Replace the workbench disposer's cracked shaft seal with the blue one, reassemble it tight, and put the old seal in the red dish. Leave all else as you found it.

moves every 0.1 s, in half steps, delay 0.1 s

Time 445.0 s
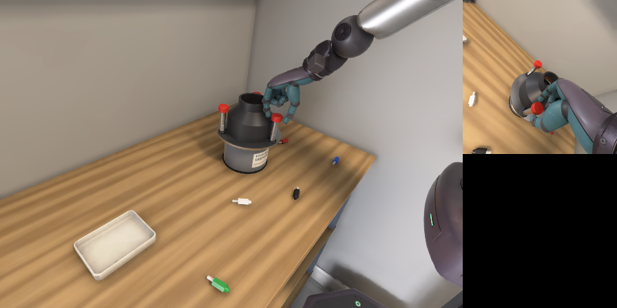C536 R535573397500600500415500553020t515522625i515572626m506543574r490540566l478539559e608461342

R502498499500442500500
R502498499500422500500
R502498501499402502500
R502498501499388502500
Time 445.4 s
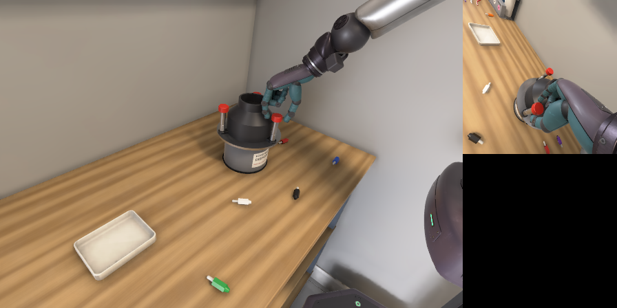C536 R535573397501600501401501517020t515522625i515572626m506543574r490540566l478539559e613462351

R502498501501382502500
R504500501500378500500e475546587
R504500501500378500500
R504502499499378498500
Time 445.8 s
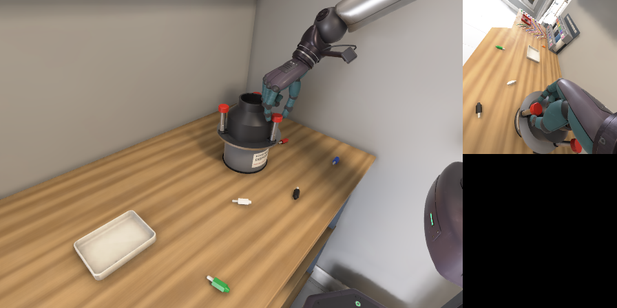C536 R535572397499600501415500447020t515522625i515572626m506543574r490540566l478539559e613468367

R504502499499394498500
R504502499499432498500
hold
hold
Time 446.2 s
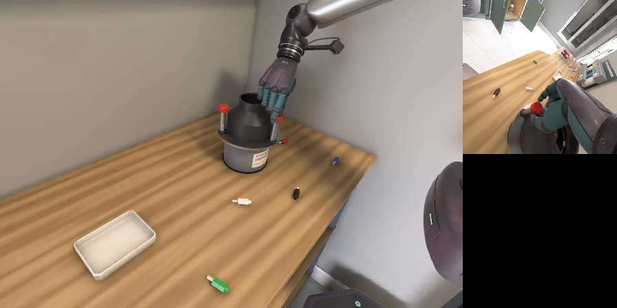C536 R535573397499600500458500409020t515522625i515572626m506543574r490540566l478539559e606477378

R502498499
hold
Rt500510500i501488500
Rt500504499i501494499
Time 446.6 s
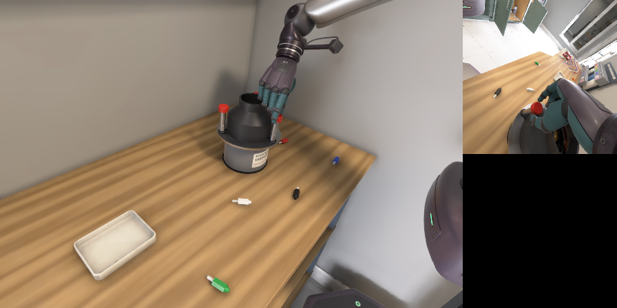C536 R535572397500600500459500409020t515522625i515572626m506543574r490540566l478539559e605478379

R504500499500502500500t500502500i500495499
Rt500504499i500493498
R504498499500508500500t501512498i502486497m500500497r500500498l501500498
R502498499500516500500t501519495i503479494r500500497
